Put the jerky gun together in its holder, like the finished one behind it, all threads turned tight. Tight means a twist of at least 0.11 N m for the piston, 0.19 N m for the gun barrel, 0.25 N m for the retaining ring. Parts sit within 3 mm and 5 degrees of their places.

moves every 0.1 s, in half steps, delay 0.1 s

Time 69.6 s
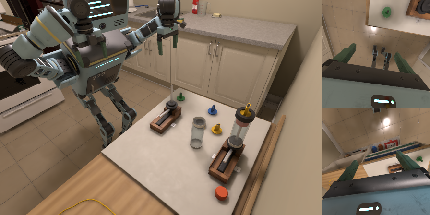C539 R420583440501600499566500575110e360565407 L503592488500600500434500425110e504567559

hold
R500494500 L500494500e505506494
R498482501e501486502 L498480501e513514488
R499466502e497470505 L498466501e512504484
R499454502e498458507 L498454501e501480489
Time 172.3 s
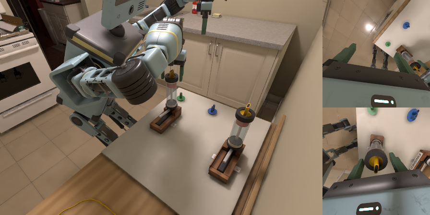C539 R506600427500600500598500482072e480559355 L549568491500600500481500402110e514548549

R500500500500388500500e511524501
R500500500500402500478e504510501
R500500500501480502500e489476497
R500502500501564502500
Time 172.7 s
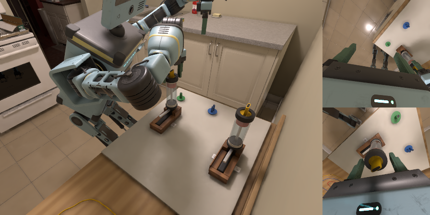C539 R506600427501600500582500558066e482564355 L549568491500600500481500402110e514548549

R500500500500604500500
R500500500498612501500e485468500
R500500500498614501500
R500500500498614501500
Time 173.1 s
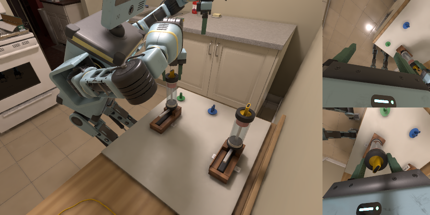C539 R506600427500600500600500500058e479557355 L549567491500600500481500402110e514548549

R500500500500610500500
R500500500500608500500
R500500500498610501500
R501500502498612501500
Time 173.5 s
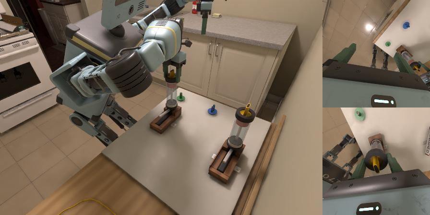C539 R506600427500600500568500427058e476552355 L549567491500600500481500402110e514548549

R500500500500612500500
R498500501500612500500
R500498500501612502500e481466507
R501498502501612502500
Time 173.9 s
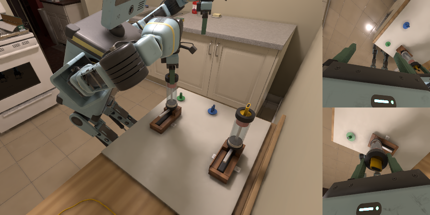C539 R506601427501600500492500400058e473547356 L549567491500600500481500402110e514548549

R501498502500614500500
R499498502498612501500
R500498500501612502500e481466514
R500498500501608502500
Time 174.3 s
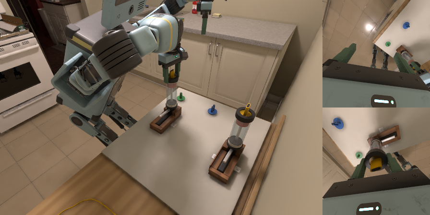C539 R506601427500600500421500439058e470540358 L549567491500600500481500402110e514548549

R498498501500572500500
hold
R500498500501504502500
hold
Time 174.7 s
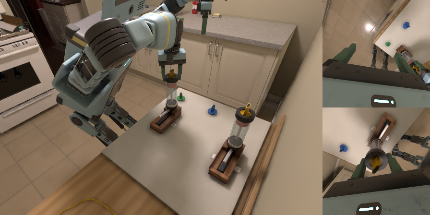C539 R506601427501600500401501487058e467535360 L549567491500600500481500402110e514548549

R500498500501498502514
R498498501500466500500
R500500500500422500500
R500502500500396500500
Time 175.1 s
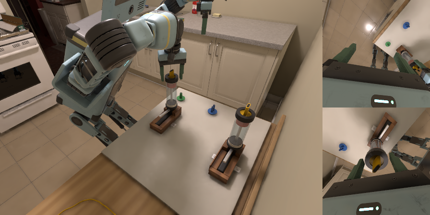C539 R506600427501600500403501478072e467536360 L549567491500600500481500402110e514548549

R502502499500390500500
R499500498500388500500
R499500498500388500500
R500500500500388500500
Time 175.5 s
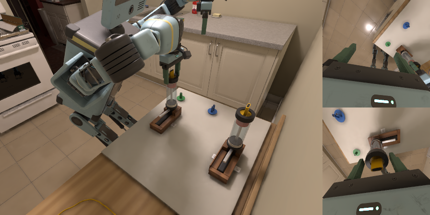C539 R506601427500600500448500415072e472544357 L549568491500600500481500402110e514548549

R500502500500388500500e515530496
R500502500502386499500
R498500501502388499500
R500500500500388500500e514524498
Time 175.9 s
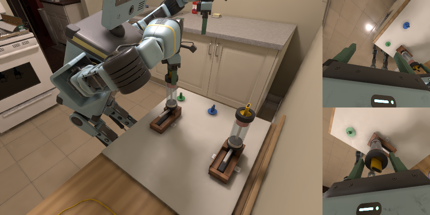C539 R506601427500600500528500404072e476551355 L549568491500600500481500402110e514548549

R500500500500388500500
R500500500500388500500
R500502500500388500500e512528499
R500500500502386499500
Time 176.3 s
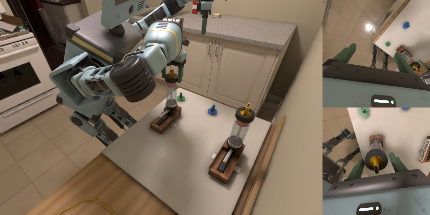C539 R506601427500600500590500456072e479557355 L549567491500600500481500402110e514548549

R500500500502386499500
R500500500500388500500e511522503
R500500500500388500500
R500500500500388500500
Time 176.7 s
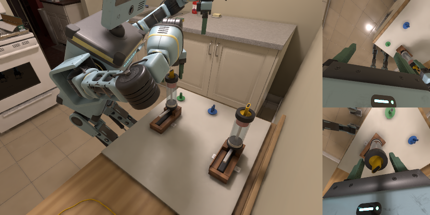C539 R506601427500600500593499538072e481563355 L549567491500600500481500402110e514548549

R500502500501390502478e509520504
R500500500500454500500e493484498
R500500500500542500500e484464496
R500498500500598500500
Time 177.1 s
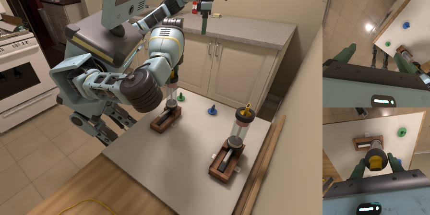C539 R506601427500600500551500586059e482565355 L549568491500600500481500402110e514548549

R500498500498612501500e487470500
R501498502498614501500
R500498500498612501500
R500498500500610500500e485470500
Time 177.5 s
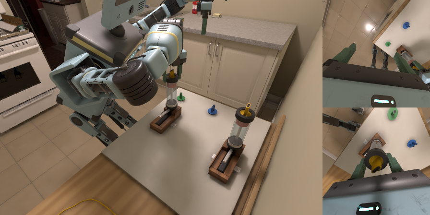C539 R506601427500600500596500526059e479559355 L549568491500600500481500402110e514548549

R500498500500608500500
R498498501498610501500
R500498500498612501500
R500498500498612501500
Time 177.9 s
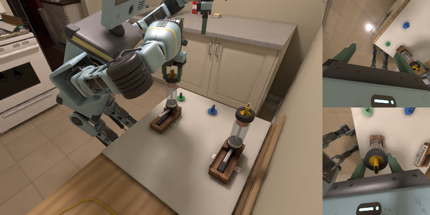C539 R506601427500600500586500448059e477553355 L549567491500600500481500402110e514548549

R500498500501612502500
R498498501500612500500
R499498502500614500500
R499498502501614502500e482466509
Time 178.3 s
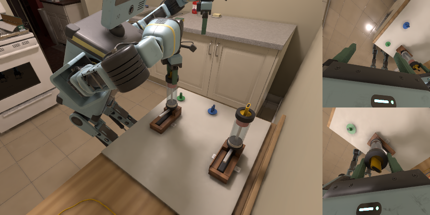C539 R506601427500600500519500402059e474548356 L549568491500600500481500402110e514548549

R501498502501612502500
R501498502501612502500
R501498502500612500500
R500498500500612500500e479464514
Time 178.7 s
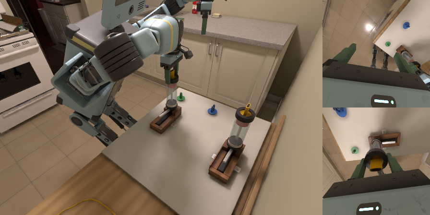C539 R506601427500600500449500414059e471542358 L549568491500600500481500402110e514548549

R500498500500612500500
R500498500500584500500
R498498501500540500500
hold
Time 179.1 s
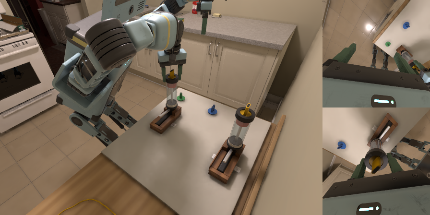C539 R506601427501600500402501483059e467535360 L549567491500600500481500402110e514548549

hold
R500498500501492502513
R500498500499454502500e527540484
R500498500500416500500
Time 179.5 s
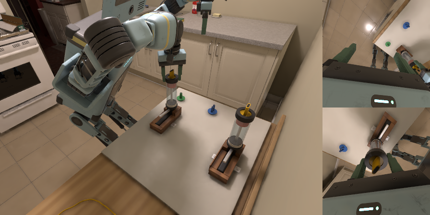C539 R506601427501600500401501485065e467535360 L549567491500600500481500402110e514548549

R501502498500396500500
R499502498500392500500
R500500500500392500500
R500500500500392500500
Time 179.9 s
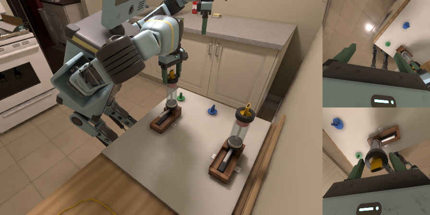C539 R506601427500600500434500425072e472545357 L549568491500600500481500402110e514548549

R500500500502390499500
R500502500502390499500e513528496
R500502500500392500500
R500500500500392500500
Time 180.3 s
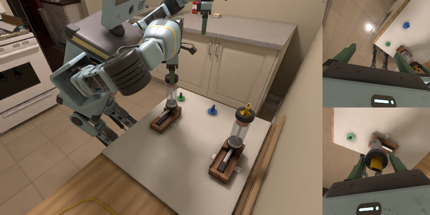C539 R506601427500600500499500400072e476552355 L549568491500600500481500402110e514548549

R500500500502392499500e512526499
R500500500502392499500
R500500500500392500500
R500500500500392500500e511522501
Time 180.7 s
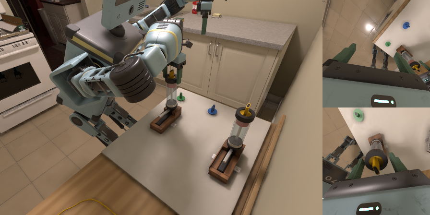C539 R506601427500600500578500437072e479558355 L549568491500600500481500402110e514548549

R500502500500390500500
R500502500500390500500
R500500500502392499500e509520502
R500500500502406499477
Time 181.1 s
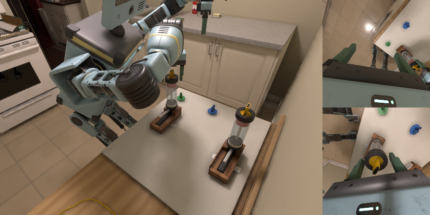C539 R506601427500600500599500513072e481563355 L549567491500600500481500402110e514548549

R500500500500480500500e491480498
R500500500498562501500
R500498500500602500500e483462499
R500498500500608500500
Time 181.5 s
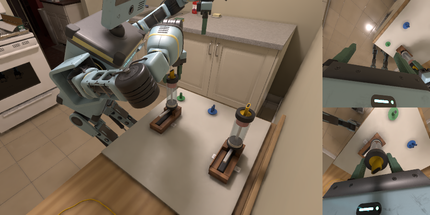C539 R506601427500600500595500530059e480561355 L549568491500600500481500402110e514548549

R500498500500610500500
R500498500500610500500e485472500
R498498501499608502500e490478503
R499498502499604502500
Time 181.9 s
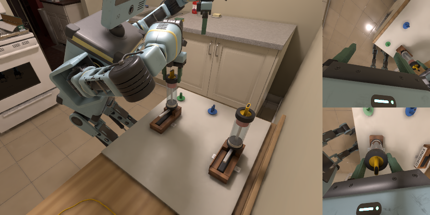C539 R506602427501600500592500460058e477555355 L549568491500600500481500402110e514548549

R501498502498604501500
R500498500500608500500
R498498501500610500500
R498496501500608500500e483468507
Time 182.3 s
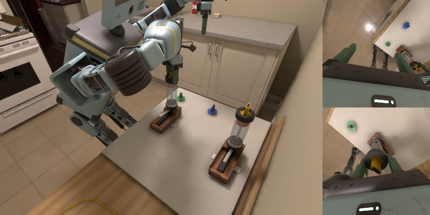C539 R506602427500600500537500407058e476551355 L549567491500600500481500402110e514548549

R501496502501608502500
R501496502501610502500
R499496502500610500500e484468511
R498496501500608500500
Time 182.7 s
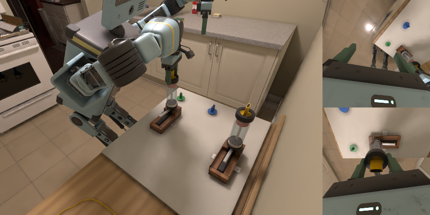C539 R506602427500600500450500414058e472545357 L549567491500600500481500402110e514548549

R500496500500610500500e481466512
R502498499500610500500
R502498499498574501500
hold
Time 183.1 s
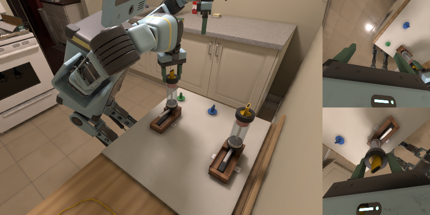C539 R506602427500600500406501465059e469538359 L549567491500600500481500402110e514548549

R500498500501510502500
hold
hold
R499498498500502500519
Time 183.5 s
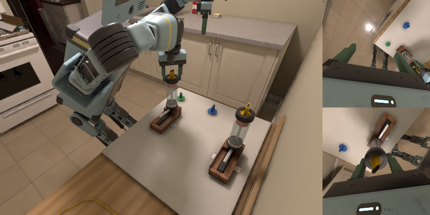C539 R506601427500600501401500486059e468537359 L549568491500600500481500402110e514548549

R499496498e501504498
Re507512496
R500490500498502501500e509514495
R500458500e509514495
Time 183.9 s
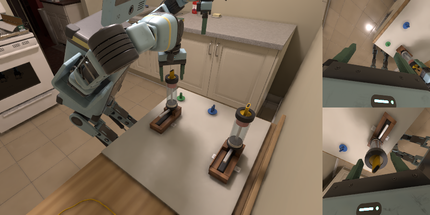C539 R506601427500600501401500486078e469539359 L549567491500600500481500402110e514548549

R499422498e508514493
R495406489e496500495
R487412477
R474436453
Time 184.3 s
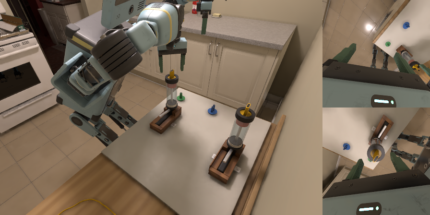C539 R506587426500600500401500487078e470540358 L549567491500600500481500402110e514548549

R463464430
R455484415
R452492414e445534433
R454494413e450544435
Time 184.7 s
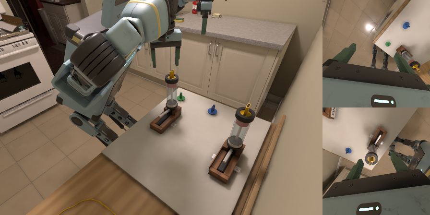C539 R498577413500600500401500487078e459541348 L549568491500600500481500402110e514548549

R458494419
R473496450
hold
R500500500
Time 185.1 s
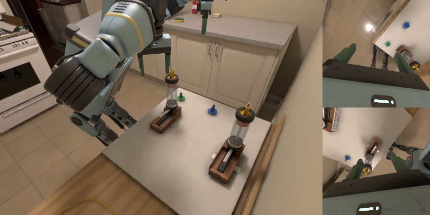C539 R490576398501600500401501487078e449549337 L549567491500600500481500402110e514548549

hold
hold
hold
hold
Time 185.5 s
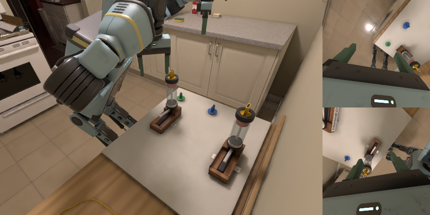C539 R490576397500600500401500487078e449549337 L549568491500600500481500402110e514548549

hold
hold
hold
hold
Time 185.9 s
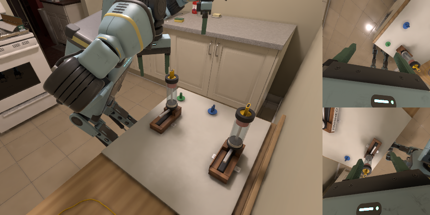C539 R490576397500600500401500487078e449549337 L549567491500600500481500402110e514548549

hold
hold
hold
hold
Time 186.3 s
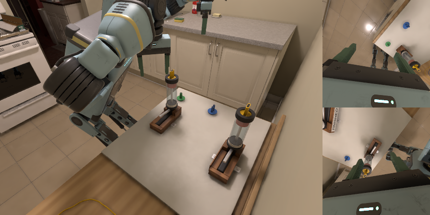C539 R490576397500600500401500487078e449549337 L549567491500600500481500402110e514548549

done
